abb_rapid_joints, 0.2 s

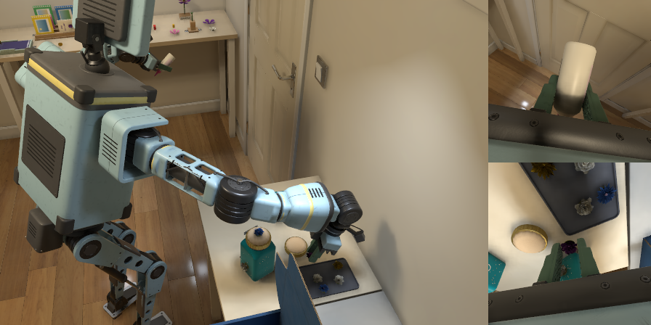R joints 95 86 -89 56 -78 94 12, 294 -713 86, -25 22 -94, -68 -74 1, 24. L joints 55 65 -32 120 43 -57 36, 567 339 190, 79 -15 -59, -19 -98 -1, 35. Torso joints 439. Base. Camera -420 -1134 1139, 54 53 -65, 71 -70 1
T_ROB_R: MoveAbsJ [94.8,85.8,-89.2,56.4,-77.8,94.2,11.7], vmax, fine, tool0;
T_ROB_R: g_MoveTo 24.1;
T_ROB_L: MoveAbsJ [54.7,64.9,-31.6,119.8,43.4,-56.9,35.6], vmax, fine, tool0;
T_ROB_L: g_MoveTo 35.0;
Set_torso [438.6];
Set_base [0.0,0.0,0.0];

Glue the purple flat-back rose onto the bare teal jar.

T_ROB_R: MoveAbsJ [98.4,85.4,-85.4,60.9,-78.9,97.9,25.0], vmax, fine, tool0;
T_ROB_R: g_MoveTo 20.7;
T_ROB_L: MoveAbsJ [54.7,65.0,-31.5,119.9,43.5,-56.9,35.6], vmax, fine, tool0;
T_ROB_L: g_MoveTo 33.1;
